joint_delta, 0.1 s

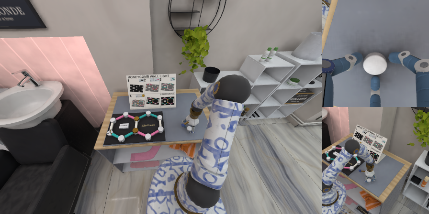R joints 25 35 11 117 -13 29 -4, 451 -110 25, 0 0 -100, 100 0 0, 52, tips 0 -33 146, 29 17 146, -30 17 147. Torso joints 505. Base. Head -4 47. Camera 19 145 749, 68 -5 -73, -7 -100 0

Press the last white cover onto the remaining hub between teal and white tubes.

R499503499500499496501499t500500499i500500500m500500500 B500500500 E499500
